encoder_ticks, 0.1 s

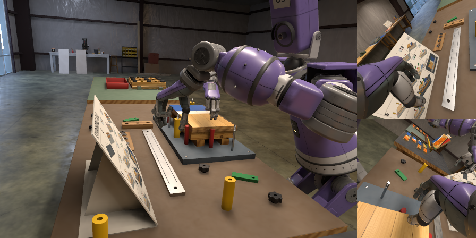R joints 115 63 -80 130 108 -63 -26, 362 -107 177, 1 -2 -100, 0 100 -2, 46, tips 15 17 124, 23 77 125, 7 77 125, -10 40 66. L joints 114 65 -69 103 89 -71 7, 542 248 238, -1 -1 -100, -86 52 0, 47, tips 15 -16 124, 24 -77 125, 6 -78 125, -10 -40 66. Torso joints 405. Base. Camera 551 912 450, -4 -96 -28, -100 2 6
3354,2770,1135,3528,3276,1328,1748,46,15,17,124,23,77,125,7,77,125,-10,40,66,3348,2787,1261,3220,3056,1246,2131,47,15,-16,124,24,-77,125,6,-78,125,-10,-40,66,405,0,0,2048

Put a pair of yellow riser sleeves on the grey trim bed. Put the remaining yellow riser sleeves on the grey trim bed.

3352,2635,1122,3519,3185,1359,1884,47,15,16,124,23,78,125,7,78,125,-10,40,66,3377,2770,1268,3123,2994,1206,2193,48,15,-16,124,24,-79,125,6,-79,125,-10,-41,66,405,0,0,2048
